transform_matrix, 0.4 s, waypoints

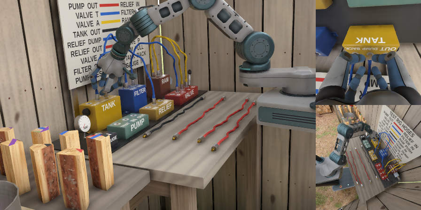R 719 351 163, 60 3 -80, 47 80 38, 33, tips 0 -26 158, 26 0 157, 0 26 157, -26 0 158. Base. Camera -335 1280 445, 62 -74 -26, -78 -63 -7
matrix: -0.651 0.467 0.598 0.719 0.602 0.798 0.032 0.351 -0.463 0.381 -0.801 0.163; gripper: 0.033; thumb: 0.000 -0.026 0.158; index: 0.026 0.000 0.157; middle: 0.000 0.026 0.157; ring: -0.026 0.000 0.158
base: 0.000 0.000 0.000

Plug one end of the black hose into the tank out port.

matrix: -0.308 0.785 0.538 0.617 0.835 0.494 -0.243 0.333 -0.457 0.374 -0.807 0.190; index: 0.026 0.000 0.158; middle: 0.000 0.027 0.157
